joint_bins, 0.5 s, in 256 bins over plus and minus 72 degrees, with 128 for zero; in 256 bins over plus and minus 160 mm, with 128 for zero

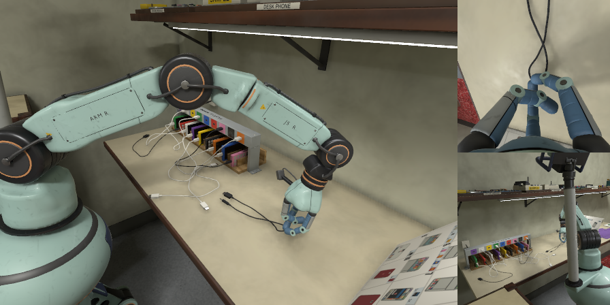R joints 36 56 60 3 76 -6, 452 -346 36, -25 17 -95, 81 -50 -30, 11, tips 0 29 103, 5 0 142, -6 1 142. Torso joints 287. Base. Camera 7 -655 536, 55 70 -46, 79 -62 1

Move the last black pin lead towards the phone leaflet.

128 129 129 128 125 127 22 128 128 128 128 128 128 128 128 128 128 128 128 128
